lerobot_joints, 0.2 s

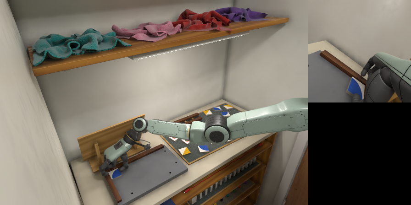R joints -46 60 32 43 -59 -60, 545 689 38, -2 26 -96, -6 96 26, 34, tips 20 19 134, 21 93 135, 8 52 85, -14 48 76. Torso joints 531. Camera -152 783 769, 79 -38 -48, -46 -89 -6
{"j1.pos": -45.8, "j2.pos": 59.8, "j3.pos": 31.8, "j4.pos": 43.1, "j5.pos": -59.1, "j6.pos": -59.6, "grip.pos": 30, "thumb_x.pos": 20.2, "thumb_y.pos": 19.2, "thumb_z.pos": 133.9, "index_x.pos": 21.0, "index_y.pos": 93.2, "index_z.pos": 135.2, "middle_x.pos": 7.8, "middle_y.pos": 51.6, "middle_z.pos": 84.9, "ring_x.pos": -13.6, "ring_y.pos": 48.4, "ring_z.pos": 76.0, "t1.pos": 531.2}

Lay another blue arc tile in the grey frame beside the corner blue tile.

{"j1.pos": -45.7, "j2.pos": 59.3, "j3.pos": 35.5, "j4.pos": 42.0, "j5.pos": -61.4, "j6.pos": -57.3, "grip.pos": 30, "thumb_x.pos": 20.2, "thumb_y.pos": 19.6, "thumb_z.pos": 134.0, "index_x.pos": 21.0, "index_y.pos": 92.7, "index_z.pos": 134.7, "middle_x.pos": 7.8, "middle_y.pos": 52.7, "middle_z.pos": 88.3, "ring_x.pos": -13.6, "ring_y.pos": 48.8, "ring_z.pos": 78.6, "t1.pos": 531.2}
